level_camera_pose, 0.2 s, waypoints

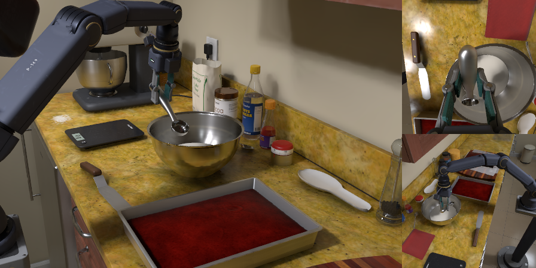R -102 361 1166, -12 97 20, 83 -2 56, 26. Camera 563, 0 37 93, 100 -1 0
R474590541488597520583498556026

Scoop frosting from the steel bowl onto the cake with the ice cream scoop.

R480596547481592533581496558000
